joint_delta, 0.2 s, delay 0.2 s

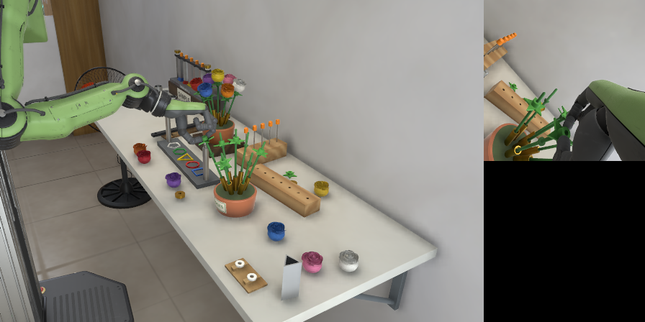R joints -17 41 122 -49 23, 466 -351 1047, 37 -33 -87, 93 12 35, 3, tips 18 33 106, 19 59 108, 7 45 63, -10 43 56. Torso joints 881. Base. Camera 159 -1306 1492, 35 82 -45, 92 -38 2

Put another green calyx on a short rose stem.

R501497494510491497t501504498i501494497m500500500r500500500 B500500500
